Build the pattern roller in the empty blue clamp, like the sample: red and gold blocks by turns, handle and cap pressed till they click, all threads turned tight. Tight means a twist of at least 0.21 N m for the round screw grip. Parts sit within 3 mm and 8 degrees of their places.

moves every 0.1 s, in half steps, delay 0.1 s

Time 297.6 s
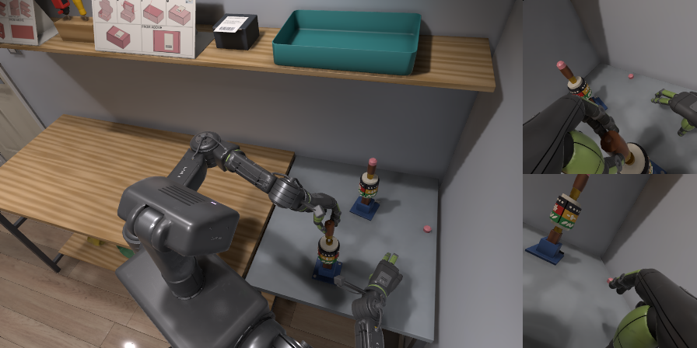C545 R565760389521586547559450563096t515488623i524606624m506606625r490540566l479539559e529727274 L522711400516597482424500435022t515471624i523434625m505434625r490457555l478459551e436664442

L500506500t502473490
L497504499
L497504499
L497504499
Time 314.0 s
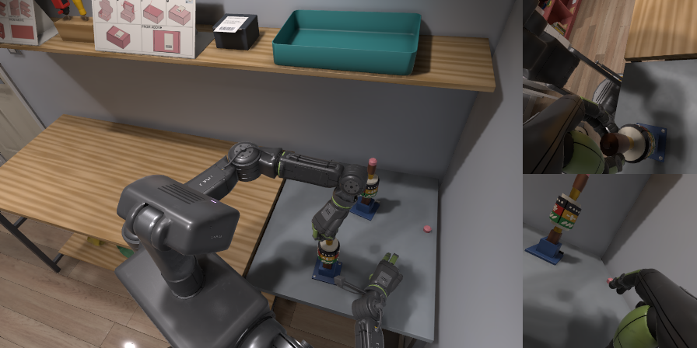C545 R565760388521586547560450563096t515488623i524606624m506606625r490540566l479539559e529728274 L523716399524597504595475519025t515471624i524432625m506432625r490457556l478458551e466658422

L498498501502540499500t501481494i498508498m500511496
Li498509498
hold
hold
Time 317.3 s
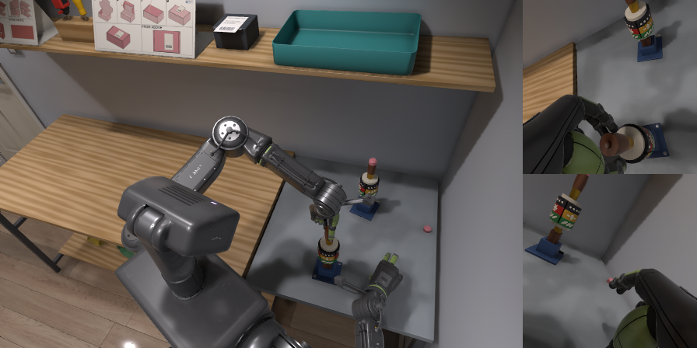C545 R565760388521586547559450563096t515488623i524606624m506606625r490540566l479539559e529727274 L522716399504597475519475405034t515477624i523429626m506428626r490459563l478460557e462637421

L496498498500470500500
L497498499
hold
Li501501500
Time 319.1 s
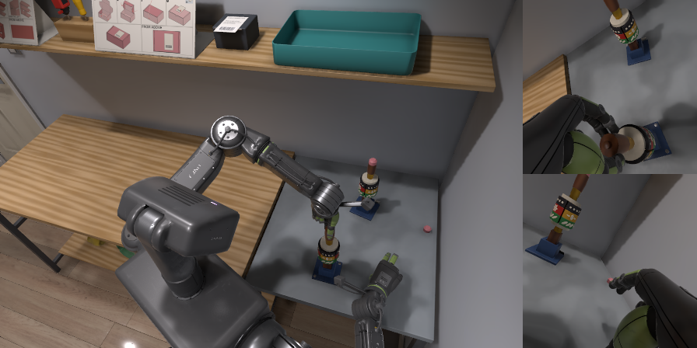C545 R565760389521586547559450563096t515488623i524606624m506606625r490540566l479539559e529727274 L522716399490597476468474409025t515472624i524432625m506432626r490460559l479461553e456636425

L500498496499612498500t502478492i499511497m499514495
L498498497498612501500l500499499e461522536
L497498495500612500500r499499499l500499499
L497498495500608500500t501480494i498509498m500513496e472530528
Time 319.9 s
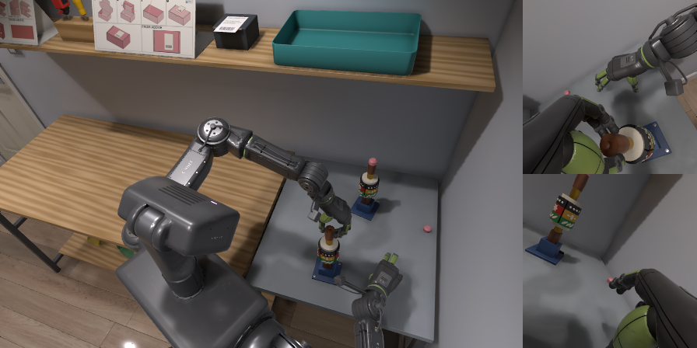C545 R565760389521586547559450563096t515488623i524606624m506606625r490540566l479539559e529728274 L522716400476596512414473543024t515472624i524432625m506432626r490457556l478459551e445648437

L495498499500606500500
L495498499501610502500
L495498499503614501500
L493498500502614499500e542522473
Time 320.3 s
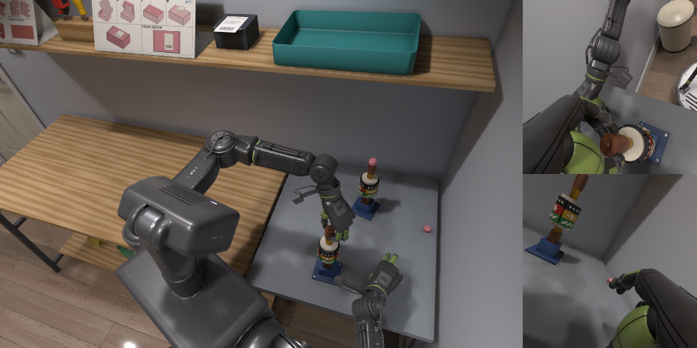C545 R565760388521586547559450563096t515488623i524606624m506606625r490540566l479539559e529727274 L522716399489596524463474589025t515472624i524432625m506432626r490457556l478459551e451659435

L494498501500614500500
L494498501500614500500e546504464
L494498501502614499500e545488463
L495498503502614499500
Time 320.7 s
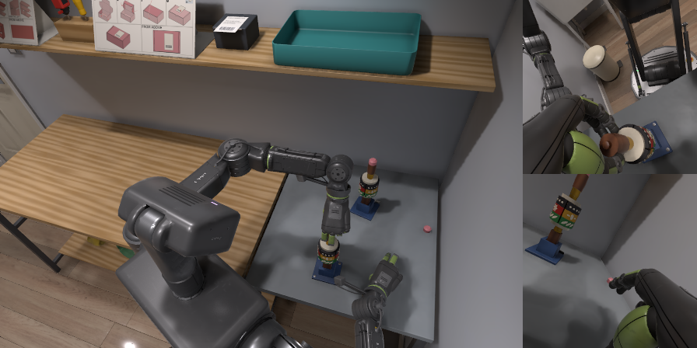C545 R565760389521585547559450563096t515488623i524606624m506606625r490540566l479539559e529728274 L523716399511597523542475587025t515472624i524432625m506432626r490457556l478459551e460660428

L497498502503614501500e535492464
L497498502502614499500
L498498504502612499500t500482494i498508498m500511496e519486477
L498498504502600499500t500480494i498509498m500512496
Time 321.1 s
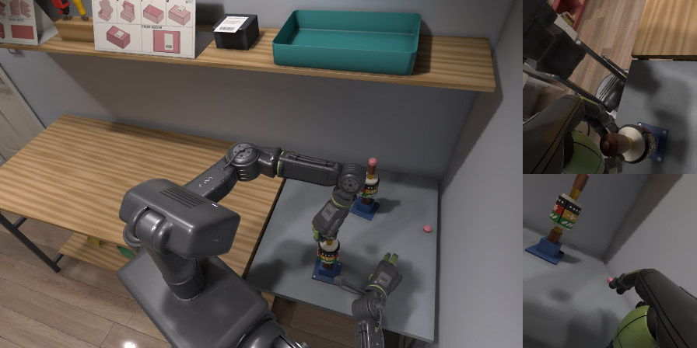C545 R565760388521586547559450563096t515488623i524606624m506606625r490540566l478539559e529728274 L523716399524597506593475527025t515472624i524432625m505432626r490457556l478459551e466658422

L499498503502584499500t500478492i498511497m500513495
L498498501502552499500t500480494i499509498m501512496
Lt499483494i499508498m501511496
Lt499484495r500499500
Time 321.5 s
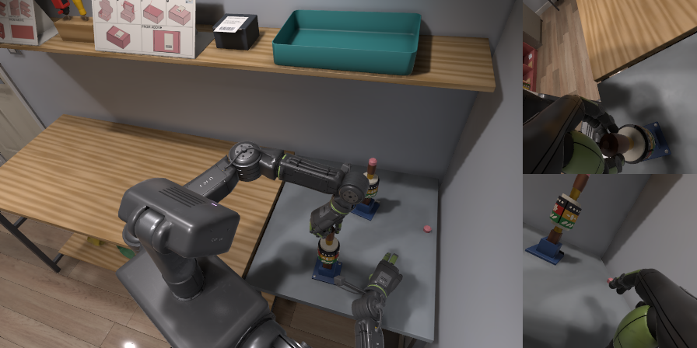C545 R565760389521586547559450563096t515488623i524606624m506606625r490540566l479539559e529728274 L523716399524597497596476487024t515472624i524432625m506432626r490457556l478459551e467657421

hold
Lt500486496i499506499m500509497
Lt500495499i500502500m500504499r500501500
L498498501499496498500t500501500i500499500m500499500
L499498498499470498500t500503500i500497500m500497500
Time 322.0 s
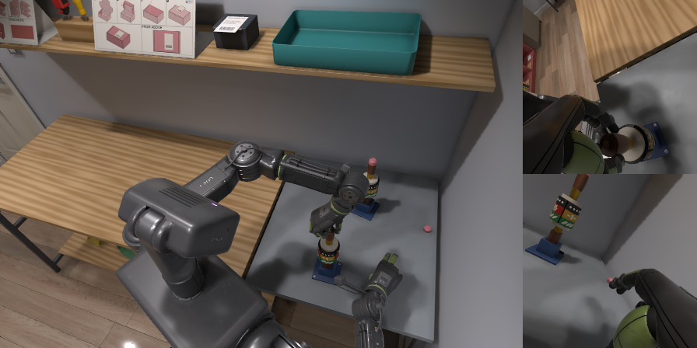C545 R565760389521585547559450563096t515488623i524606624m506606625r490540566l479539559e529728274 L523716399524597497596475489026t515473624i525431625m506431626r490458556l478459551e467657421

L499498498500438500500t500503500e498502501
L498498497500414500500
L496498498500400500500
L496500498499392498500
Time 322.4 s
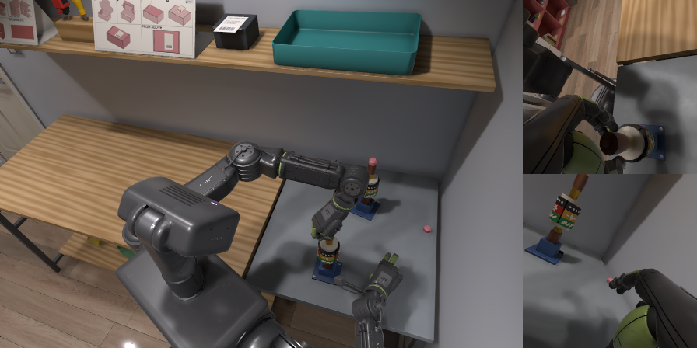C545 R565760388521586547559450563096t515488623i524606624m506606625r490540566l479539559e529728274 L523716399522597512586475544032t515475624i524428625m506428626r490458556l478459551e465659423

L497498499499390498500e472504528
Re501498502 L497498499500392500500
L499496498500392500500
L500496500499390498500i500502500
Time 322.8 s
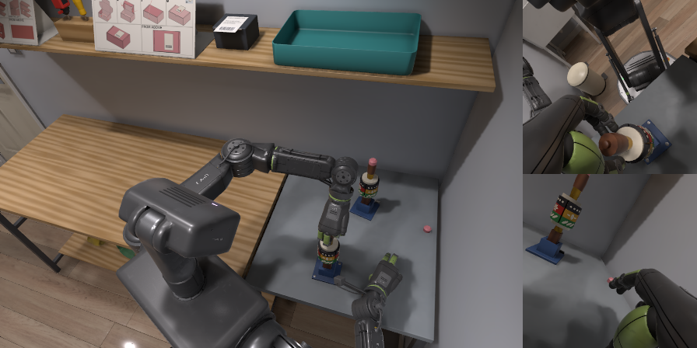C545 R565759389521585547559450563096t515488623i524606624m506606625r490540566l479539559e529727274 L523715400506597525527474593032t515475624i524428625m506428626r490458556l478459551e459658429

L498502501500390500500t500501500r500500501l500500501
L498496501500390500500
L498496501499392498500e463476524
L498498501499394498500i499502500
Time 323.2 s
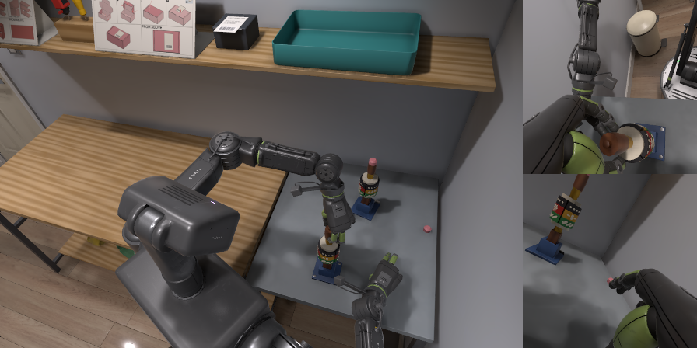C545 R565760389521586547559450563096t515488623i524606624m506606625r490540566l479539559e529727274 L522716400486596523451473583032t515476624i525429625m506428626r490458557l478459551e449656436

L498498501500394500500i499502499e474462510
L498498501498396501500
L498498501499398498500e491452496
L498498501499400498500
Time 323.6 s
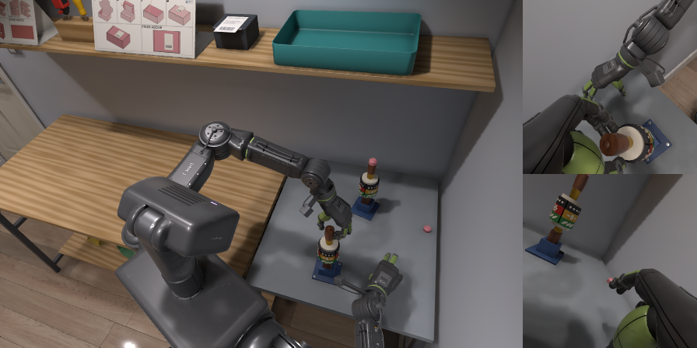C545 R565760389521586547559450563096t515488623i524606624m506606625r490540566l479539559e529727274 L522716400474596505405473516032t514476624i524430625m506428626r490458557l478459551e445647437

L497498502500400500500i500502500
L497498502498398501500e518464478
L497498502500394500500
L496498500500390500500i499502500e534472467
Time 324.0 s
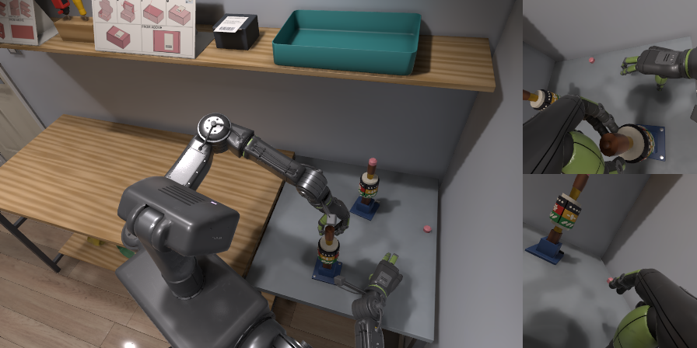C545 R565760389521586547559450563096t515488623i524606624m506606625r490540566l479539559e529727274 L522716400476596488415473454032t514476624i524430625m506428626r490458557l478459551e449639432

L496498500500388500500
L494498501500390500500e541486463
L496498500500390500500
L496498500500396500500
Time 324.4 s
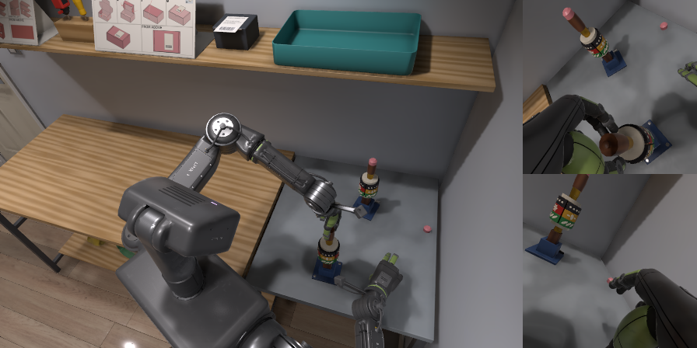C545 R565760389521586547559450563096t515488623i524606624m506606625r490540566l479539559e529727274 L522716399493597475476474406031t514476624i524430625m506428626r490458557l478459551e457636425

L495498499500410500500e532504472
L495498499500434500500
L496498498500468500500
hold
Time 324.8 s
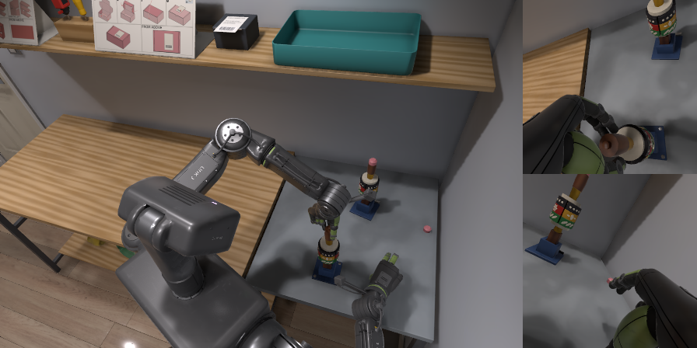C545 R565760389521586547559450563096t515488623i524606624m506606625r490540566l479539559e529727274 L523716399505597475523475406031t514476624i524431625m506428626r490458557l478459551e462636420

Li500502499
hold
L497498499t501496500i500499500m500506499r500502509l501502508
Li500498501
Lm500501500
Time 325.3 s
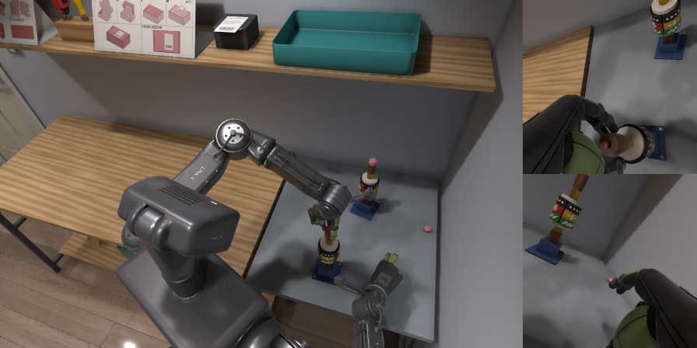C545 R565760389521586547559450563096t515488623i524606624m506606625r490540566l479539559e529727274 L523716399505597475523475406029t515474624i524430625m506430626r490459562l479460556e462636420

Lt500497500
Li499502500m500503499
Lt501489497i499507498m500509497r500500498l500500498
Lt502482494i499511497m500513495r500500497
Lt501486496i499508498m500510497l501500497
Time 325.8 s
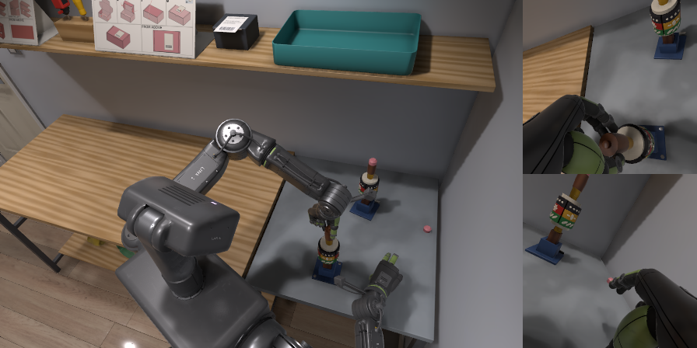C545 R565760389521586547559450563096t515488623i524606624m506606625r490540566l479539559e529727274 L523716399505597475523475406025t515471624i524431625m506431625r490460564l479461558e462637420

L497498499499514498500t501486496m500510497r500500497
L497496499499542498500r500500497l501499498
L500498500500572500500r500500497l500500498e477496520
L500498500500594500500t500486496r500500497l500500498
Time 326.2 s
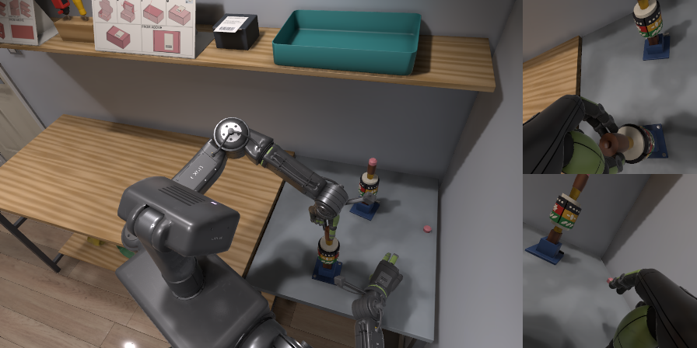C545 R565760389521586547559450563096t515488623i524606624m506606625r490540566l479539559e529727274 L522716399497597475495474403025t516471624i524431625m506431625r490460561l479460555e459636423

L499498498499606498500e462502534
L499498498499610498500r500499497l500499498
L498498497500610500500
L498498497500608500500e465520532
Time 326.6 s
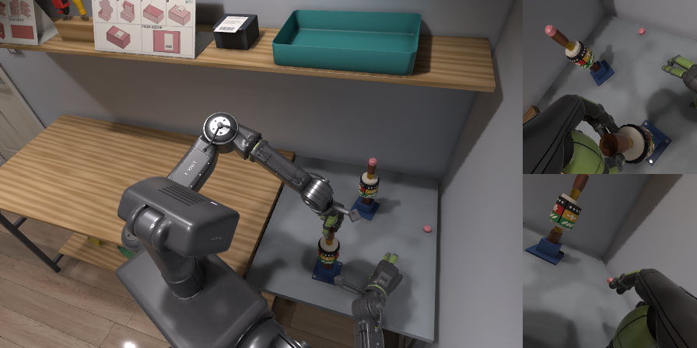C545 R565760389521586547559450563096t515488623i524606624m506606625r490540566l479539559e529727274 L522716399479596483427473437025t516471624i524431625m506431625r490459557l479460553e451638430

L498498497500606500500r499499499l500499498
L496498498500604500500
L496498498500602500500
L496498498500600500500t499485496r500498499e495542515
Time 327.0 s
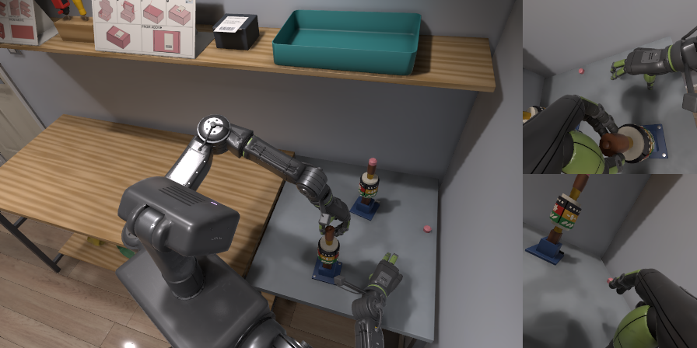C545 R565760389521586547559450563096t515488623i524606624m506606625r490540566l479539559e529728274 L522716399473596502404473506025t516471624i524431625m506431625r490458557l478459551e446645436

L496498498500600500500e501552511
L496498498500602500500
L495498499500604500500
L495498499500608500500
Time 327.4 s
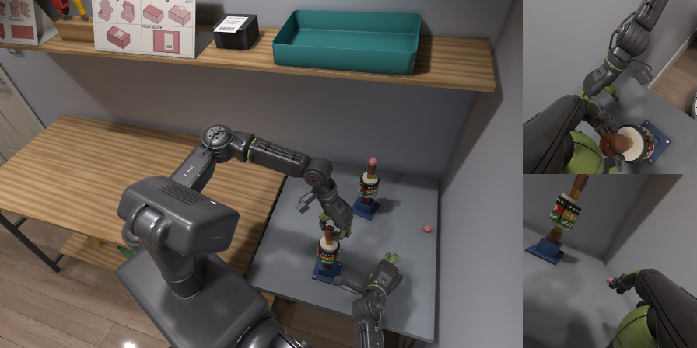C545 R565760389521586547559450563096t515488623i524606624m506606625r490540566l479539559e529727274 L522716399481596519435473571025t515471624i523431625m506431625r490457556l478459551e448655437

L495498499500610500500
L496498500502610499500
L496498500502610499500e544514468
L494498501500610500500
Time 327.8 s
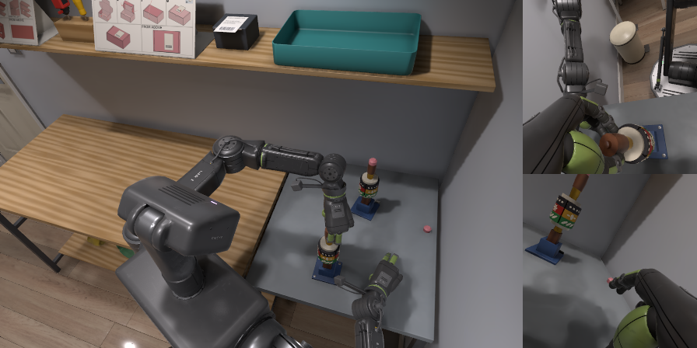C545 R565760389521586547559450563096t515488623i524606624m506606625r490540566l479539559e529727274 L522716400501597526507474596025t515471624i524431625m506431625r490457556l478459551e456661431

L496498500500610500500t499483495m500511496e545492463
L497498502502610499500t500481493i499508498m500512495
L497498502502610499500t500478492i499509498m500513495e534488467
L497498502502610499500
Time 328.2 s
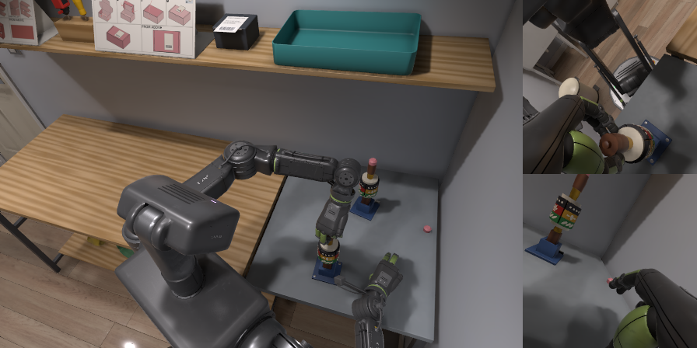C545 R565760389521586547559450563096t515488623i524606624m506606625r490540566l479539559e529727274 L523716400519597516575475561024t515471624i524431625m506431625r490457556l478459551e464660425

L497498502502608499500e518484478
L497498502502598499500m500514495
L497498502502582499500
L498498501502550499500t499481494i499508499m500513496
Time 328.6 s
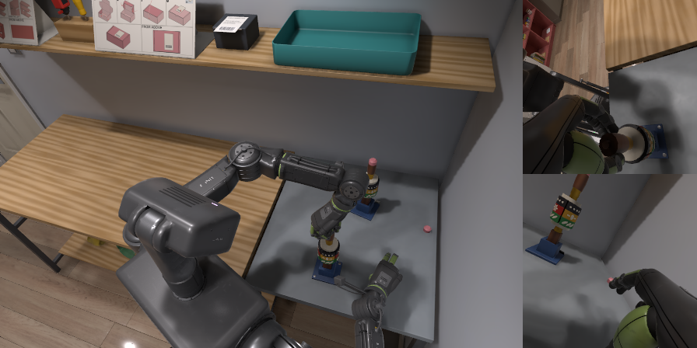C545 R565760389521585547559450563096t515488623i524606624m506606625r490540566l479539559e529728274 L523716399524597499597475497024t515471624i524431625m506431625r490457556l478459551e466657422

Lt500479492i499509498m500514495
Lt499485495i499506499m500511496
Lt499486496i499505499
Lt499488497i499504499m500508497
Lt500495499i500502500m500503499
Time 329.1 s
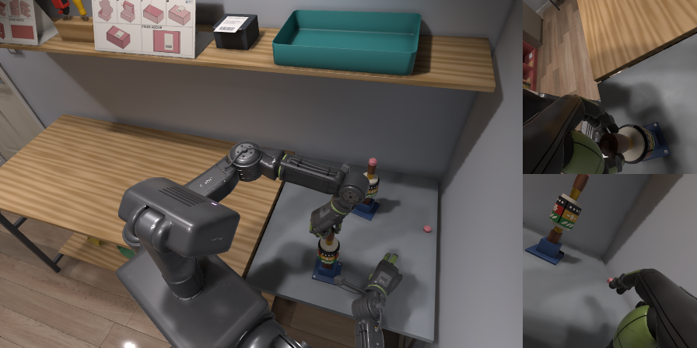C545 R565760389521586547559450563096t515488623i524606624m506606625r490540566l479539559e529728274 L523716399524597497596476489025t515471624i524431625m506431625r490457556l478459551e467657421

L497498499499494498500t500501500i500499500m500499500
L497498499499468498500t500503500i500497500m500497500
L497498499499436498500i500497500m500497500e496504505
L498498497500408500500t500502500
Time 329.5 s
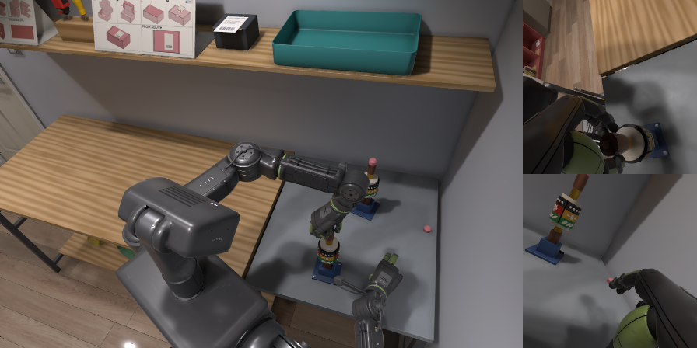C545 R565760388521586547559450563096t515488623i524606624m506606625r490540566l479539559e529728274 L523716399525597503596475513031t515474624i524428625m506428626r490457556l478459551e466658422

L498498497500392500500m500501500
L496498498500386500500m500501500e479512524
L498498501500384500500
L497498499499382498500t500502500i500502500r500502503l500501503e464498534
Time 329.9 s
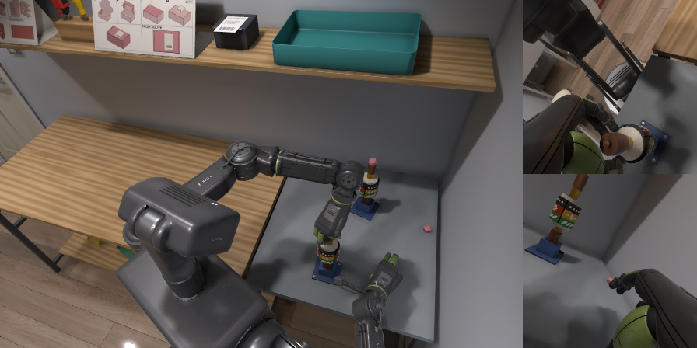C545 R565760389521585547559450563096t515488623i524606624m506606625r490540566l479539559e529727274 L523716400514597521555475579032t515475624i524427625m506428626r490457556l478459551e462660426

L497500499499382498500r500503504
R497496499 L499496498499384498500t500502500i500501500r500501502
L500496500500384500500r500500502l500500502e453484531
L498498501500384500500r500500502
